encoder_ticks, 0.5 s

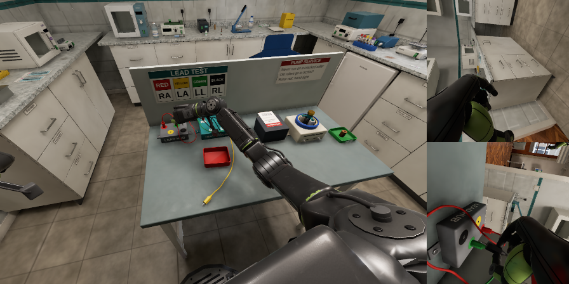R joints 47 18 -22 67 68 -53 -110, 710 -149 105, 85 5 -53, -6 100 0, 2, tips 17 34 107, 19 57 107, 7 45 63, -10 43 56, -22 42 51. L joints 79 65 -76 119 -146 87 -159, 516 375 202, 18 68 -71, -97 25 0, 47, tips 15 -4 123, 15 -89 124, 6 -43 74, -10 -40 66, -22 -39 59. Torso joints 446. Base. Camera 97 -33 557, 63 -30 -71, -42 -91 0
2586,2258,1800,2805,2819,1445,792,2,17,34,107,19,57,107,7,45,63,-10,43,56,-22,42,51,2951,2789,1187,3401,384,3033,242,47,15,-4,123,15,-89,124,6,-43,74,-10,-40,66,-22,-39,59,446,0,0,2048

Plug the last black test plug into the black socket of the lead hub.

2570,2240,1813,2749,2859,1476,716,0,19,44,102,20,49,103,7,45,63,-10,42,56,-22,41,52,2951,2789,1187,3400,384,3033,242,47,15,-4,123,15,-89,124,6,-43,74,-10,-40,66,-21,-39,59,446,0,0,2048
